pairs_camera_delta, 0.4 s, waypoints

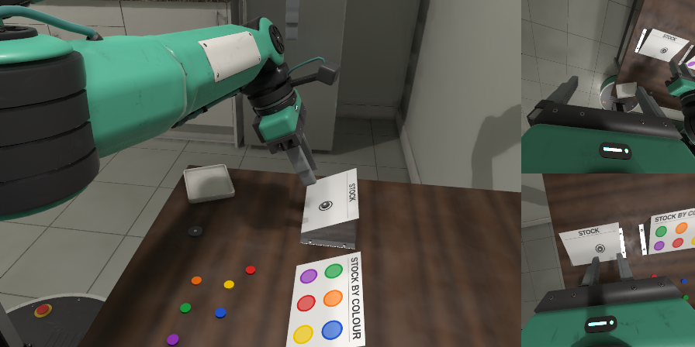R 77 -5 638, 43 79 43, -17 53 -83, 32. L 60 -281 751, 1 84 55, -9 54 -83, 110. Camera 462, -1 -84 -55

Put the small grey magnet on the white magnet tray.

R: position x=+15 y=+24 z=+40 rotation rx=+0.0 ry=+0.8 rz=-1.3 | L: position x=+0 y=+0 z=+0 rotation rx=+0.1 ry=+0.0 rz=+0.0
